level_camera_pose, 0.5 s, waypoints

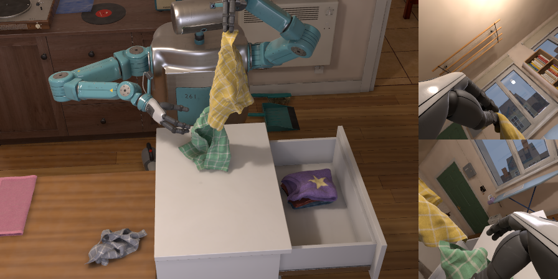R -102 1200 1526, 95 31 5, 5 0 -100, 85, tips 15 -4 124, 21 97 126, 4 97 126. L 39 849 1504, -11 50 -86, 7 87 50, 0, tips 14 -39 125, 22 -51 126, 4 -49 125. Base. Camera 1600, -1 65 76, 100 2 0
R475800631595531505505500400085t500500500i500500500m500500500 L510712626489550414507587550000t500500500i500500500m500500500 B500500500

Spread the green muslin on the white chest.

R486801632595531505505500400085 Lt502487496i499508497m500502499
